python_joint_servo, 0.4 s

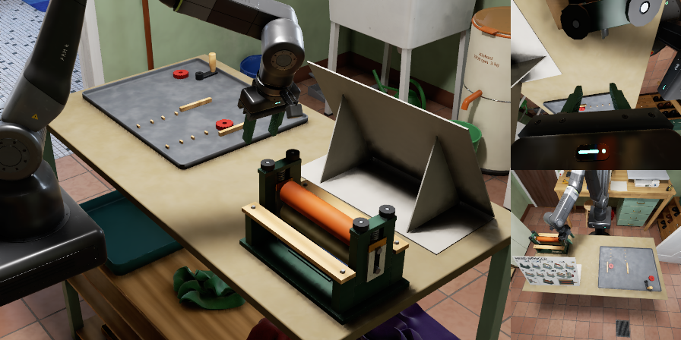R joints 27 35 78 19 76 62, 495 -207 183, 2 35 -94, -100 8 0, 51. Torso joints 499. Base. Camera -288 -1275 890, 50 70 -51, 81 -59 -1
arm.servo_j([0.464, 0.614, 1.358, 0.338, 1.324, 1.077])
arm.gripper.move(0.051)
torso.move(0.499)
base.move(0.000, 0.000, 0.000)

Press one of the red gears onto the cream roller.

arm.servo_j([0.322, 0.656, 1.393, 0.489, 1.239, 1.162])
arm.gripper.move(0.055)
